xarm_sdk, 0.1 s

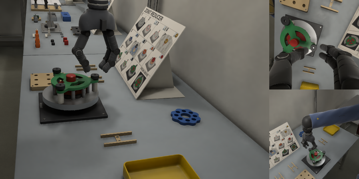R 561 -505 140, -1 0 -100, 100 -9 -1, 35, tips 0 -30 177, 15 28 178, -15 28 178. Base. Camera 140 -1259 450, 56 72 -41, 81 -58 8
arm.set_servo_cartesian([560.8, -504.8, 139.6, -179.5, -0.1, 84.7])
arm.set_gripper_position(195)
arm.move_thumb(0.0, -29.8, 176.7)
arm.move_index(15.2, 27.6, 178.2)
arm.move_middle(-15.2, 27.6, 178.2)
base.move(0.0, 0.0, 0.0)

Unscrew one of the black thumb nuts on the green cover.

arm.set_servo_cartesian([558.7, -504.0, 136.1, -179.6, -0.1, 84.7])
arm.set_gripper_position(197)
arm.move_thumb(0.0, -30.6, 176.9)
arm.move_index(15.2, 28.0, 178.3)
arm.move_middle(-15.2, 28.0, 178.3)
base.move(0.0, 0.1, 0.0)
